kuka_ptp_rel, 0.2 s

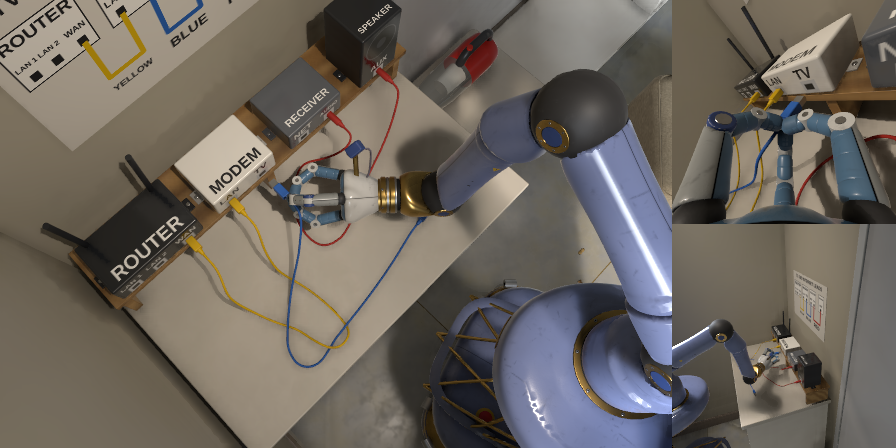R joints 26 56 12 117 130 73 -26, 639 32 105, 86 51 -8, 16 -40 -90, 1, tips 0 -10 132, 5 3 130, -8 6 133. Torso joints 478. Camera 408 256 996, 15 -24 -96, -86 -51 -1

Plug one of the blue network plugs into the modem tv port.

PTP_REL {A1 -0.07, A2 0.11, A3 0.01, A4 -0.31, A5 -0.02, A6 -0.06, A7 0.04}
GRIP(0.0)
SET_thumb({thumb_x 0.0, thumb_y -0.9, thumb_z 1.0})
SET_middle({middle_x -1.4, middle_y 0.5, middle_z 1.2})
